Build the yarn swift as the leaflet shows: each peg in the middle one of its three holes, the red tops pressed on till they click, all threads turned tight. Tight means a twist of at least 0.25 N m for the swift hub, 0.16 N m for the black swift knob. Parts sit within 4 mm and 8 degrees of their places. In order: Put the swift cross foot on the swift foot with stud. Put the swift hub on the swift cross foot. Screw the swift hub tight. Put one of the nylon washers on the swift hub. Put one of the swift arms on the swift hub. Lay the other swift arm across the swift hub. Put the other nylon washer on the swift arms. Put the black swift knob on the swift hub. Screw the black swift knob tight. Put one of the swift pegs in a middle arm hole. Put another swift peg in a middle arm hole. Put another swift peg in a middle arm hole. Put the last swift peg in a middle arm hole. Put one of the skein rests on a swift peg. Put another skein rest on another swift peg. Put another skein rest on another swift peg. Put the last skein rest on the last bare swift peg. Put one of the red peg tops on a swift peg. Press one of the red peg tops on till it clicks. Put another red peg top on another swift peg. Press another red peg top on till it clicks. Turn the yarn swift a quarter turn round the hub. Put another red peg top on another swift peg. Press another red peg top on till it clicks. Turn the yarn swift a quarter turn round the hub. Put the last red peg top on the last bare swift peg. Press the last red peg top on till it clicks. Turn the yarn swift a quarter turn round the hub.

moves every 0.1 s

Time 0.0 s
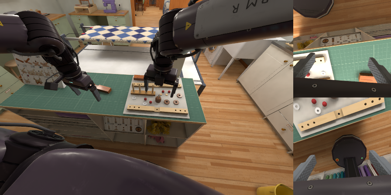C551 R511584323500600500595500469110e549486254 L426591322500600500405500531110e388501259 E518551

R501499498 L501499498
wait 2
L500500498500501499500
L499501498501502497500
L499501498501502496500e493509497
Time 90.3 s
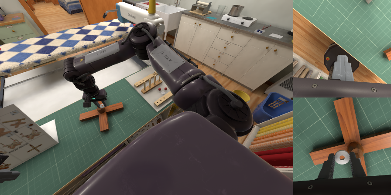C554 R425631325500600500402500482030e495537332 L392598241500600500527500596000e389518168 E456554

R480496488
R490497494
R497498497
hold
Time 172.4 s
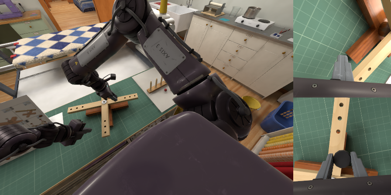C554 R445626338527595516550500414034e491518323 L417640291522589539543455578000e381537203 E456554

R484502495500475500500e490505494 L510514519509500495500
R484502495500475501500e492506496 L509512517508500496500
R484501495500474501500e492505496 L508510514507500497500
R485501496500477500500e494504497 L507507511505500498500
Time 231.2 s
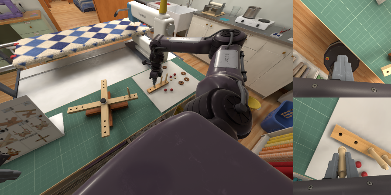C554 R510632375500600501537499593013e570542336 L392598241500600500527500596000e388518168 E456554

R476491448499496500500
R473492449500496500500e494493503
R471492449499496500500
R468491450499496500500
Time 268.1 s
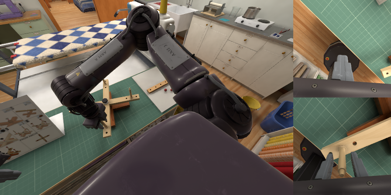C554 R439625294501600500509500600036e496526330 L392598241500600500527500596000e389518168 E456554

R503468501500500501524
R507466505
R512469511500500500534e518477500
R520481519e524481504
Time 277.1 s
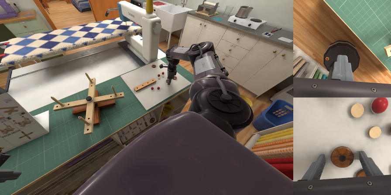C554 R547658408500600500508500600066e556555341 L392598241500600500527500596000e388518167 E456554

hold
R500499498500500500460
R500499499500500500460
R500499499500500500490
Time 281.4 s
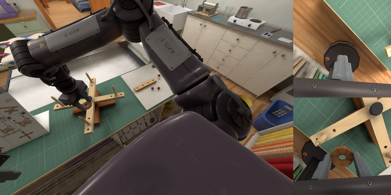C554 R416606310501600500513500599045e488516319 L392598241500600500527500596000e389518168 E456554

R465500473
R473502478
R483502486
R492501493
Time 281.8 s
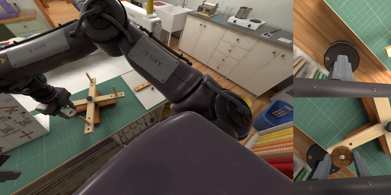C554 R404607300501600500512500599045e477519308 L393598241500600500527500596000e390518168 E456554

hold
hold
hold
hold
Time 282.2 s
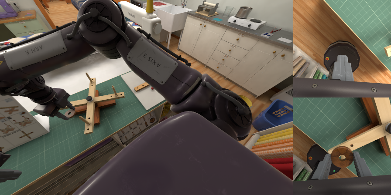C554 R402607300500600500513500599045e476520307 L393598241500600500527500596000e389518168 E456554

hold
hold
R503500500
R504500501
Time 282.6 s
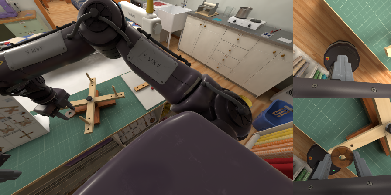C554 R403607300500600500513500599045e476520307 L393598241500600500527500596000e389518168 E456554

hold
hold
hold
R506500499
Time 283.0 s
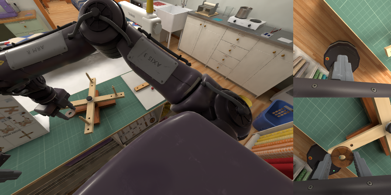C554 R403607300500600500513500599045e477520308 L393598241500600500527500596000e389518168 E456554

R511502499
R516503498
R518504497
R516505498
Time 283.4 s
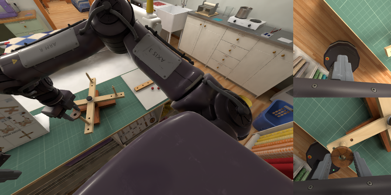C554 R410610299500600500513500599045e481519314 L393598241500600500527500596000e389518168 E456554

R511505498
R506504498
R503502499
hold
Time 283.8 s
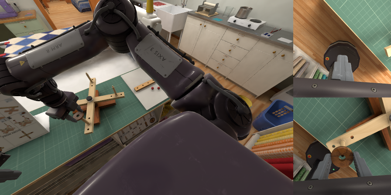C554 R411611299500600500513500599045e482520315 L392598241500600500527500596000e389518168 E456554

hold
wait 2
R502500500
R502502501
R502504501
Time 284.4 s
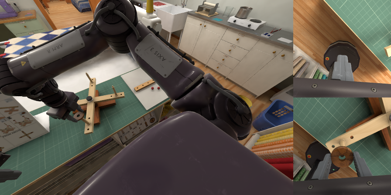C554 R411612299500600500513500599045e482520315 L392598241500600500527500596000e389518168 E456554

R502507500
R502512500
R502519499e493509497
R502523500
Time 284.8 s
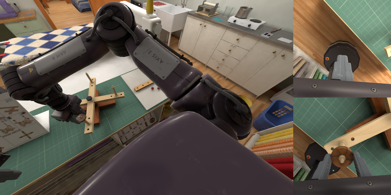C554 R411619299501600500512500599045e481523315 L392598241500600500527500596000e389518168 E456554

R502526500
R502527500
R502525500
R502522500
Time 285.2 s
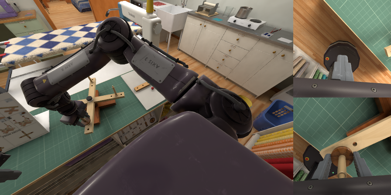C554 R411630299500600500513500599045e479530316 L393598241500600500527500596000e389518168 E456554

R501515500501500500500
R502508500
hold
R502500500
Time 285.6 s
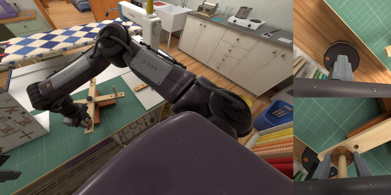C554 R411634299501600500513499599045e478532315 L393598241500600500527500596000e389518168 E456554

hold
hold
R501499499500500500525
hold
hold
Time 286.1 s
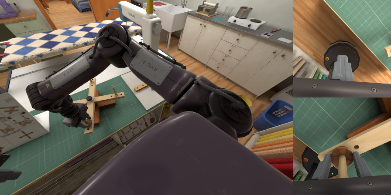C554 R411634299501600500513499599047e477532315 L393598241500600500527500596000e389518168 E456554

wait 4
R502500500
hold
hold
R502499500
R502498500
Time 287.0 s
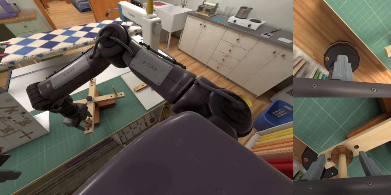C554 R411634299501600500513499599070e477533315 L393598241500600500527500596000e389518168 E456554

R503495501
R506492502
R514489506
R523488511500501500500e517488515
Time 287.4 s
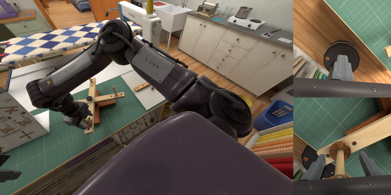C554 R414631300501600501513499599070e480530318 L393598241500600500527500596000e389518168 E456554

R533490517499502500500e526487522
R541494520499502500500e533490526
R546499522500502500500e536494526
R546502522500502500500e537497524
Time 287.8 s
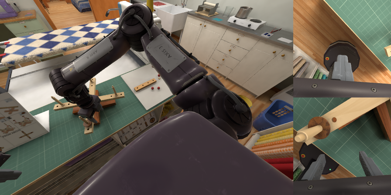C554 R430628309500600500516500599070e494525329 L393598241500600500527500596000e389518168 E456554

R544504522500502500500e536499521
R542505521500502500500e536500518
R537505517e530501513
R529504513500501500500e524501509
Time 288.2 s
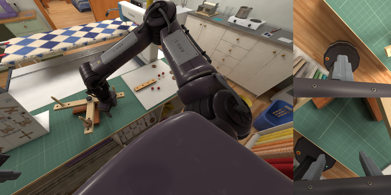C554 R448630317500600500518500598070e510525337 L392598241500600500527500596000e389518168 E456554

R519502509
R511500505
hold
R502500500
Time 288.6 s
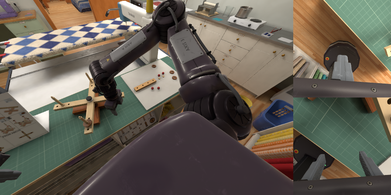C554 R453631320500600500519500598070e516525339 L392598241500600500527500596000e389518168 E456554

hold
hold
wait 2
R500499500
hold
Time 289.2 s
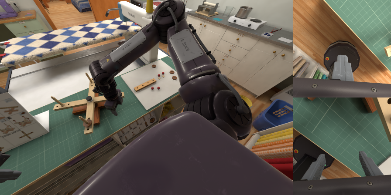C554 R453631320500600500519500598070e515525339 L392598241500600500527500596000e389518168 E456554

hold
hold
B500497500
B501487500
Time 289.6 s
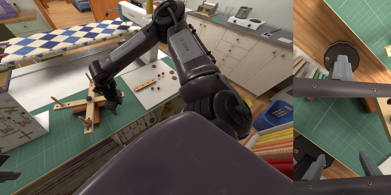C554 R453631321500600500519500598070e517525340 L393599241500600501527499596000e390518169 E456554

B501473500
B502460500
B503450500
B503445500
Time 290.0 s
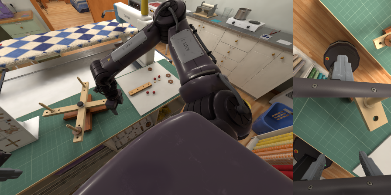C554 R454631321500600500519500598070e514525337 L393598242500600500527500596000e387517167 E456554

B503444500
B503447500
B503454500
B502464500
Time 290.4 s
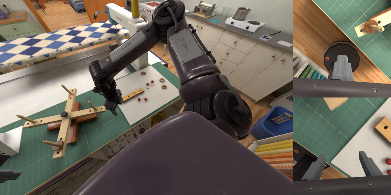C555 R452631320500600500519500598070e513525336 L392598240499600500527500596000e387518165 E456554

B501476500
R499499497 B500489500
hold
hold
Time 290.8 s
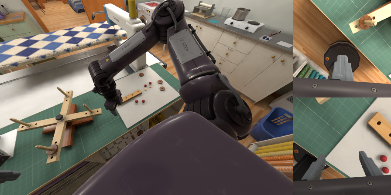C554 R452631320500600500519500598070e515525338 L392598240500600500527500596000e389518167 E456554

hold
hold
hold
hold
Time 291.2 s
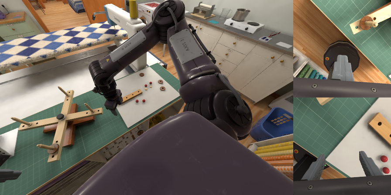C554 R453631320500600500519500598070e515525338 L392598241500600500527500596000e389518168 E456554

hold
hold
hold
R507501505
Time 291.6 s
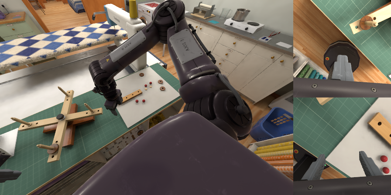C554 R453631320500600500519500598070e515525339 L392598241500600500527500596000e389518168 E456554

R516503512
R527505520
R536507527e536512509
R542508533e548522510
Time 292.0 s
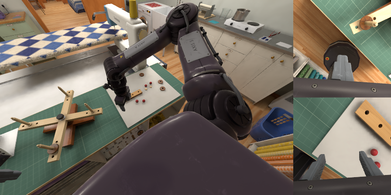C554 R465634330500600500519500598070e527527342 L392598241500600500527500596000e389518168 E456554

R546509537e551521506
R548510538e551521501
R548510537
R547510537
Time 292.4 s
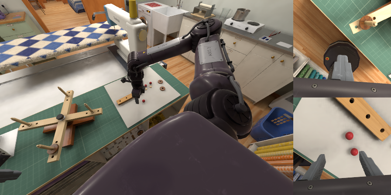C554 R488639349499600500519500598070e555538341 L392598241500600500527500596000e389518168 E456554

R546509537e538515491
R547509537
R547509537
R546509537
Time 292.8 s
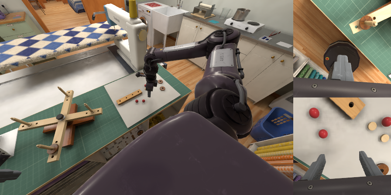C554 R506643364500600499519501598070e566542337 L392598241500600500527500596000e388518168 E456554

R546510537
R546510536
R544508535
R538507530
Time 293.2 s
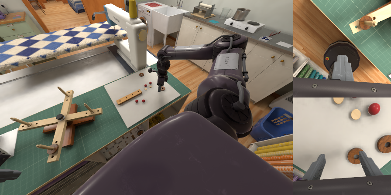C554 R525647380500600499519501598070e573545334 L392598241500600500527500596000e388518168 E456554

R530505523
R519503515
R511501508
hold
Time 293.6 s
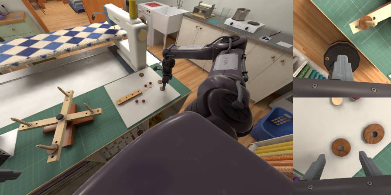C554 R533649387500600500519500598070e573546334 L392598241500600500527500596000e388518168 E456554

hold
hold
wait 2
R499498498
hold
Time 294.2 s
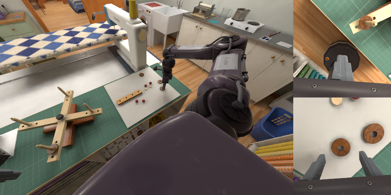C554 R533649386500600500519500598070e573546334 L392598241500600500527500596000e388518168 E456554

hold
hold
R499502498
R498506498
R497511499
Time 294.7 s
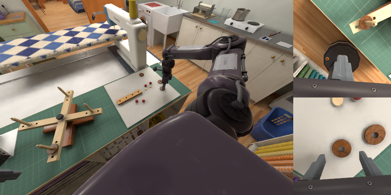C554 R532650386500600500519500598070e573546334 L392598241500600500527500596000e388518168 E456554

R496515499
R496515498
R498512498
R499507499
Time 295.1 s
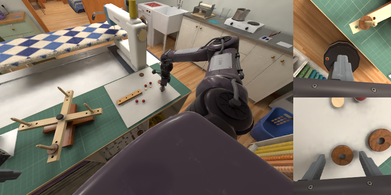C554 R531657386500600500519500598070e569548336 L392598241500600500527500596000e388518168 E456554

R500503499
hold
R500500498
R500499499501499500460
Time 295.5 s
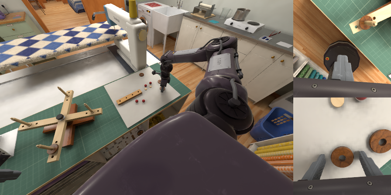C554 R531658386500600500519500598070e569548336 L392598241500600500527500596000e388518168 E456554

R500499499501499500460
R500499499500500500460
hold
hold
